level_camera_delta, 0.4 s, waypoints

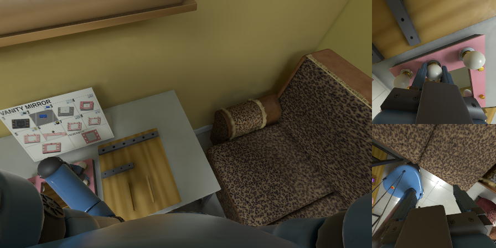R 511 767 -92, 0 100 0, 90 0 -44, 94. L -475 813 200, 0 100 0, -18 0 -98, 36. Base. Camera 884, 0 84 54, 100 0 0

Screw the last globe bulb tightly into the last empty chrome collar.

R500500500 L501499500500502500516 B500499500
